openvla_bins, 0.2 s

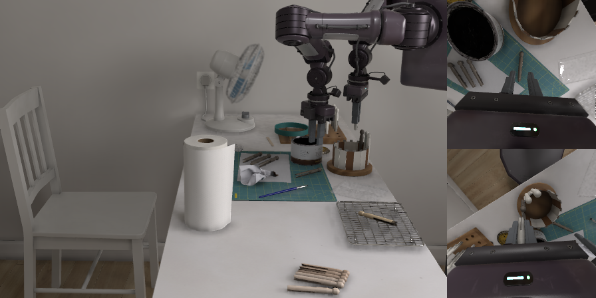R 445 -100 2046, 0 95 31, -42 28 -86, 12. L 298 -29 1961, -1 95 31, 57 26 -78, 26. Base. Camera 687, 0 -95 -31

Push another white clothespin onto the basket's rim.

128 146 134 128 128 129 0 128 128 128 128 128 128 60 128 128 128
